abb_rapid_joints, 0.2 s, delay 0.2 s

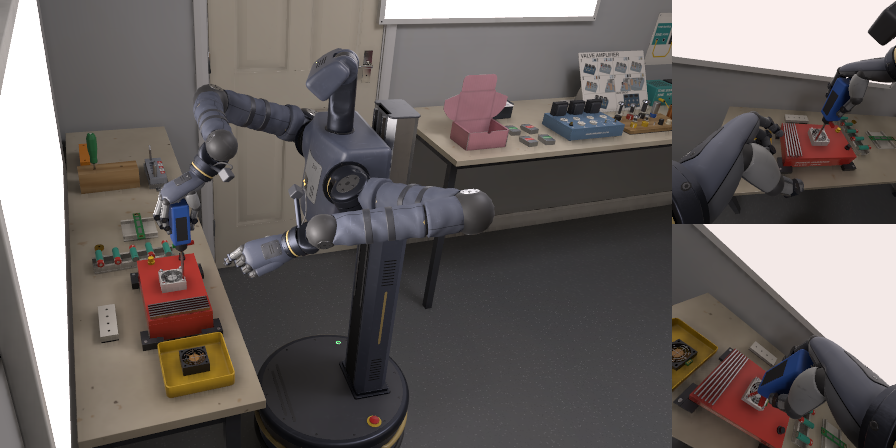R joints 112 -8 -90 82 72 -85 84, 496 183 252, 5 1 -100, 99 15 5, 35, tips 15 17 124, 19 67 126, 4 67 125, -12 54 119, -28 60 109. L joints 58 126 -60 139 130 -26 30, 359 318 237, 19 -69 -69, -97 -26 0, 50, tips 15 -2 124, 15 -91 125, 6 -43 74, -10 -40 66, -21 -39 60. Torso joints 612. Camera 574 1500 1041, -29 -81 -51, -95 30 7
T_ROB_R: MoveAbsJ [111.7,-8.1,-89.6,82.4,71.9,-85.1,83.8], vmax, fine, tool0;
T_ROB_R: g_MoveTo 35.4;
T_ROB_R: Set_thumb [14.9,16.6,123.9];
T_ROB_R: Set_index [18.7,66.8,125.9];
T_ROB_R: Set_middle [3.7,67.2,125.5];
T_ROB_R: Set_ring [-12.3,53.8,119.3];
T_ROB_R: Set_little [-27.6,60.3,109.1];
T_ROB_L: MoveAbsJ [58.2,126.2,-59.6,138.6,130.2,-25.5,29.6], vmax, fine, tool0;
T_ROB_L: g_MoveTo 50.3;
T_ROB_L: Set_thumb [15.1,-2.2,124.2];
T_ROB_L: Set_index [14.7,-91.5,125.0];
T_ROB_L: Set_middle [6.0,-43.5,74.0];
T_ROB_L: Set_ring [-9.6,-40.2,65.9];
T_ROB_L: Set_little [-21.4,-39.1,59.7];
Set_torso [611.9];

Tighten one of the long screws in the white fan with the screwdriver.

T_ROB_R: MoveAbsJ [111.2,-8.2,-90.2,82.6,71.6,-84.9,84.2], vmax, fine, tool0;
T_ROB_R: g_MoveTo 20.0;
T_ROB_R: Set_thumb [15.9,57.6,110.9];
T_ROB_R: Set_index [19.6,40.9,116.0];
T_ROB_R: Set_middle [4.6,52.1,119.5];
T_ROB_R: Set_ring [-11.7,52.1,118.7];
T_ROB_L: MoveAbsJ [57.9,125.9,-59.4,138.4,130.1,-25.6,29.7], vmax, fine, tool0;
T_ROB_L: g_MoveTo 49.9;
T_ROB_L: Set_thumb [15.0,-2.1,124.2];
T_ROB_L: Set_index [14.8,-90.9,125.2];
T_ROB_L: Set_middle [6.1,-43.1,74.2];
T_ROB_L: Set_little [-21.2,-39.1,59.8];
